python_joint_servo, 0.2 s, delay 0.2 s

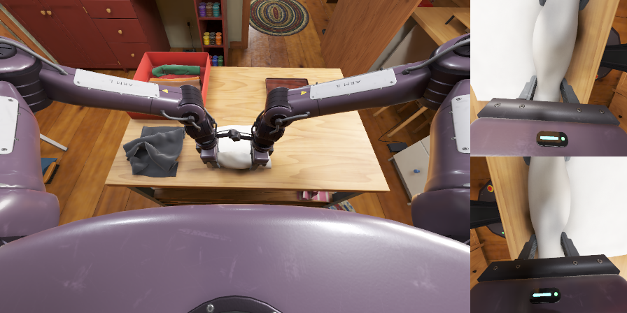R joints 96 28 -121 110 -54 -1 79, 383 -67 20, -2 14 -99, 100 0 -2, 48. L joints 96 29 -120 108 -55 0 77, 392 70 20, -2 -15 -99, -100 0 2, 47. Torso joints 710. Base. Head 0 63. Camera 98 0 604, 46 0 -89, 0 -100 0
right.servo_j([1.679, 0.494, -2.108, 1.917, -0.947, -0.014, 1.375])
right.gripper.move(0.048)
left.servo_j([1.669, 0.504, -2.098, 1.888, -0.952, -0.002, 1.343])
left.gripper.move(0.047)
torso.move(0.710)
base.move(0.000, 0.000, 0.000)
head.move(-0.001, 1.100)

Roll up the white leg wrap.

right.servo_j([1.680, 0.497, -2.108, 1.925, -0.947, -0.020, 1.379])
right.gripper.move(0.040)
left.servo_j([1.668, 0.500, -2.098, 1.886, -0.957, 0.002, 1.346])
left.gripper.move(0.039)
head.move(0.000, 1.099)
